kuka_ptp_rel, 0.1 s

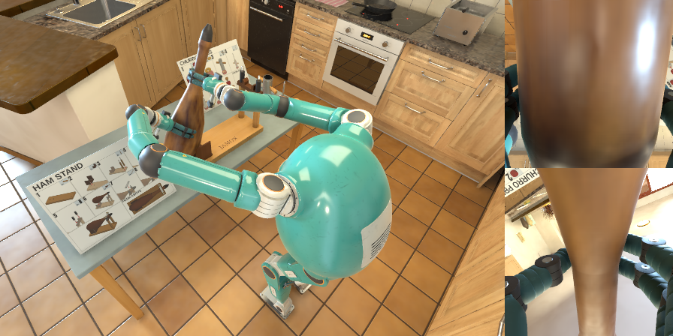R joints 99 14 -44 96 -14 -102 -9, 621 58 1203, 99 -11 -8, 13 92 37, 35, tips 0 -21 145, 12 33 146, -12 29 146. L joints 115 66 -101 67 -20 64 6, 621 167 1000, 4 -74 -67, 100 3 3, 103, tips 0 61 146, 12 -59 147, -12 -59 147. Torso joints 426. Base. Camera -221 615 1788, 46 -48 -75, -69 -72 5

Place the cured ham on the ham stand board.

R: PTP_REL {A1 -1.18, A2 0.80, A3 0.79, A4 1.49, A5 0.09, A6 0.13, A7 0.51}
R: GRIP(19.7)
L: PTP_REL {A1 0.84, A2 -0.55, A3 -0.54, A4 0.22, A5 -1.03, A6 -0.30, A7 1.03}
L: GRIP(88.0)
